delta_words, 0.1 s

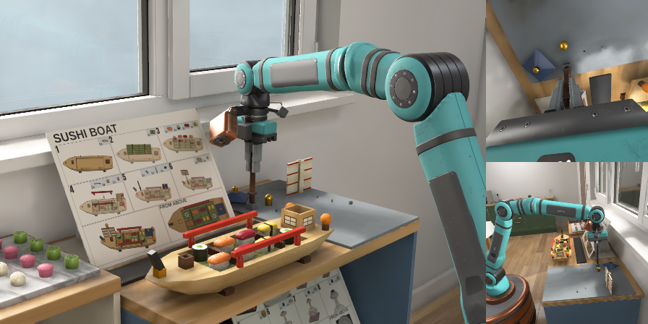R 35 476 1769, 0 100 0, 73 0 -68, 9. Camera 596, 1 25 97, 100 -2 0

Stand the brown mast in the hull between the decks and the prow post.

R up 6 close 4
